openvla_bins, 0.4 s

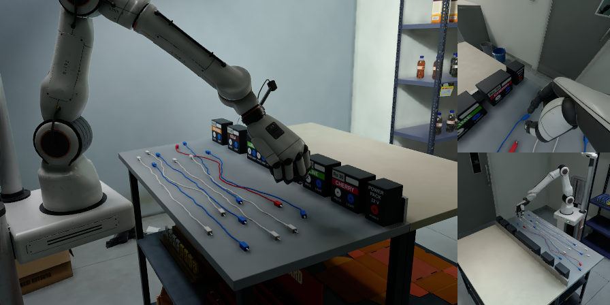R 171 66 1093, 21 76 62, 65 36 -67, 6, tips 21 46 177, 30 85 178, 2 62 106, -14 57 94, -30 55 85. Base. Camera 492, -4 -96 -28

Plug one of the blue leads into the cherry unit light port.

129 129 130 130 148 134 12 128 128 128 128 128 128 128 128 128 128 128 128 128 128 128 128 128 128
